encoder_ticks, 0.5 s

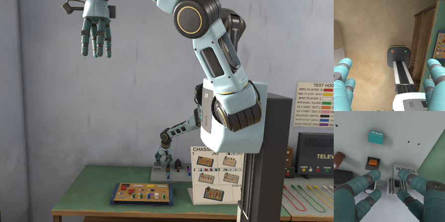R joints -21 56 11 53 52 -45 -42, 242 -742 78, 8 -36 -93, 98 21 0, 25, tips 19 -21 131, 19 21 131, -19 21 131, -19 -21 131. L joints 156 14 -140 56 -28 110 -65, 460 180 730, 0 0 -100, 0 -100 0, 112, tips 19 66 131, 19 -66 131, -19 -66 131, -19 66 131. Torso joints 856. Base. Camera 297 959 702, -4 -99 -17, -100 3 3
1813,2683,2178,2652,2636,1531,1565,25,19,-21,131,19,21,131,-19,21,131,-19,-21,131,3818,2209,460,2688,1732,3305,1303,112,19,66,131,19,-66,131,-19,-66,131,-19,66,131,856,0,0,2048

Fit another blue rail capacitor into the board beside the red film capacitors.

1649,2635,2283,2795,2517,1440,1941,25,19,-21,132,19,21,131,-19,20,131,-19,-21,131,3818,2208,460,2687,1732,3304,1303,112,19,66,131,19,-66,131,-19,-66,131,-19,66,131,856,0,0,2048
